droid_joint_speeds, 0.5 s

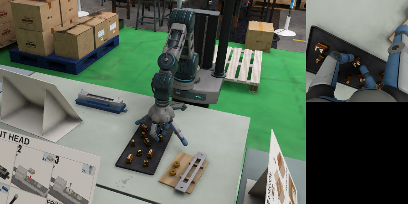R joints -7 9 19 118 0 43 14, 566 6 882, 0 0 -100, 96 -28 0, 29, tips 0 -24 157, 124 0 138, 0 24 157, -124 0 138. Torso joints 583. Base. Camera 1657 306 1703, -83 -26 -50, -32 95 4

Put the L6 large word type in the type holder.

[0.00, 0.00, 0.00, 0.00, 0.00, 0.00, 0.00, 0.89, 0.000, 0.010, 0.000, 0.000, 0.000, 0.000, 0.000, -0.010, -0.001, 0.000, 0.000, 0.000, 0.000, 0.000, 0.000, 0.000]
